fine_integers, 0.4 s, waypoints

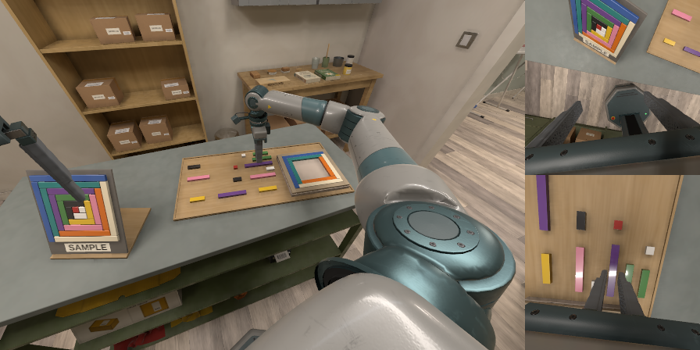R 635 -460 910, 0 0 -100, 86 -51 0, 22. L 494 124 1183, 0 0 -100, 0 -100 0, 128. Base. Head -40 44. Camera 120 -53 1440, 55 -46 -70, -64 -77 0
63490,-46034,91015,-27296,-15545,33,2250,49444,12365,118311,-31405,-18,38,12800,0,0,0,-6919,7648

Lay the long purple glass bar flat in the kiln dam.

63620,-45899,88599,-26949,-16118,-10,2250,49388,12337,118342,-31415,-24,22,12800,-2,1,1,-6919,7648
